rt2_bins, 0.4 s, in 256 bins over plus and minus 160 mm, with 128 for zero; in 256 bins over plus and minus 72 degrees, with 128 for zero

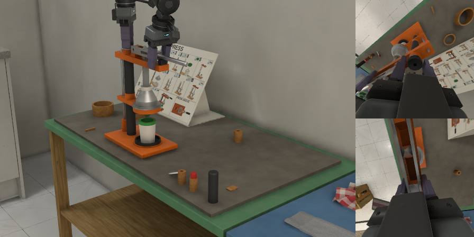R 435 -100 1094, 0 26 -97, 100 0 0, 38. L 435 74 1134, 0 0 -100, 68 73 0, 46. Base. Camera -472 -1411 1467, 57 75 -33, 80 -60 -1

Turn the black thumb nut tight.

0 128 128 128 128 128 128 179 128 128 128 128 128 216 131 128 128 128
